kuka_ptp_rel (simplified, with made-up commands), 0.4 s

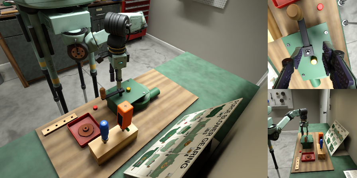R joints -66 110 61 118 59 103 49, 585 0 190, 1 -1 -100, -94 34 -2, 42. Torso joints 616. Camera 994 -318 623, -51 54 -68, 67 74 8

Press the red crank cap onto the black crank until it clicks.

PTP_REL {A1 3.20, A2 -0.31, A3 -5.35, A4 2.18, A5 -3.49, A6 3.11, A7 8.58}
